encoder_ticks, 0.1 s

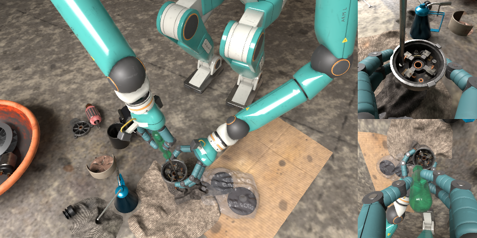R joints 141 24 -129 83 115 -31 168, 535 60 265, -8 19 -98, -10 -98 -18, 13, tips 0 -14 144, 12 12 145, -12 18 146. L joints 43 27 -37 73 -96 -9 -154, 508 75 81, 72 -48 -50, -57 -82 -2, 72, tips 0 46 145, 12 -43 146, -12 -43 146. Torso joints 19. Camera 828 325 846, -51 -36 -78, -54 84 -4
3653,2326,580,2996,3354,1690,3957,13,0,-14,144,12,12,145,-12,18,146,2534,2353,1624,2881,951,1950,292,72,0,46,145,12,-43,146,-12,-43,146,19

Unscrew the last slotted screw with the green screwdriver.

3653,2329,583,2994,3356,1685,3953,0,0,13,129,12,-7,136,-12,-8,134,2532,2353,1626,2883,952,1951,288,58,0,12,138,12,-14,142,-12,-15,141,20
